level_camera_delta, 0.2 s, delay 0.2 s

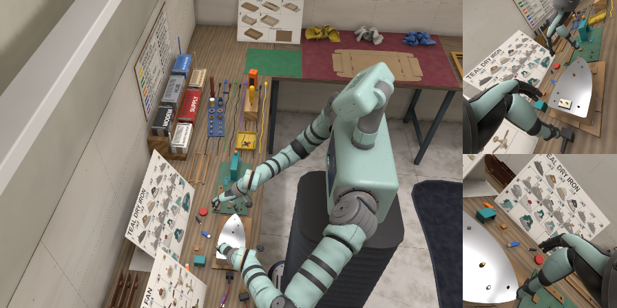R -41 1360 936, -1 100 -4, -99 0 12, 80, tips 13 -7 104, 20 86 105, 5 86 105. L -25 1345 715, 6 99 16, 75 6 -66, 64, tips 13 -1 105, 20 -77 105, 5 -78 105. Base. Camera 1487, -1 74 67, 100 1 0

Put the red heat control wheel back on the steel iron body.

R425502552503499499500t500500500i500500500m499501501 L501487499485525508499t500500500m500500500 B500500500
